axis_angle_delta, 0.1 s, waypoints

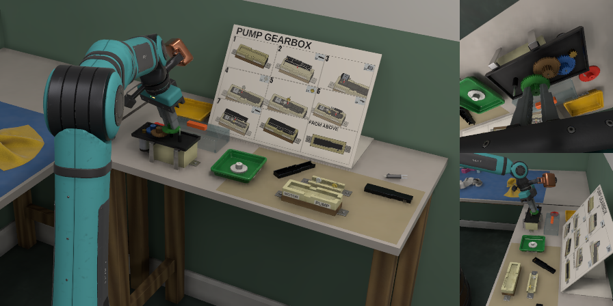R 752 326 97, 36 -5 -93, 12 99 0, 13. Camera -618 -743 986, 73 47 -49, 56 -83 3

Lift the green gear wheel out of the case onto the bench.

position: 0.3 1.1 4.8; rotation: 0.71 -0.70 0.04 0.1; gripper: 0.0
